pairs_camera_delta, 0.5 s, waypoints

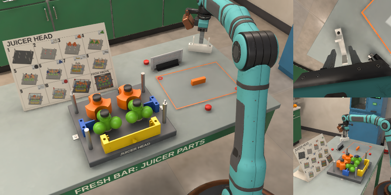R 285 -307 1503, 2 73 69, -22 67 -71, 40. Base. Camera 884, -1 -73 -68

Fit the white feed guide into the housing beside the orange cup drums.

position x=+1 y=+31 z=+28 rotation rx=+0.0 ry=-0.2 rz=+0.2 | base forward=+0 left=+0 turn_left=+0.0
